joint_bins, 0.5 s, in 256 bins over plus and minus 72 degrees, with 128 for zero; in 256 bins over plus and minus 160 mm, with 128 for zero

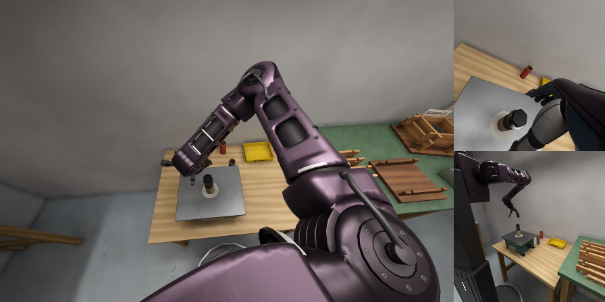R joints 96 18 -129 116 57 -75 151, 430 -51 400, -8 17 -98, 75 -64 -17, 81, tips 13 -10 103, 18 89 104, 3 90 105, -11 90 102, -24 88 86. Torso joints 921. Base. Head -25 53. Camera 119 -33 934, 54 -25 -80, -42 -91 0

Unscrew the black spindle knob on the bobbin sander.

130 119 112 125 125 127 139 255 128 128 128 128 128 128 128 128 128 128 128 128 128 128 128 127 128 128 128 128 128
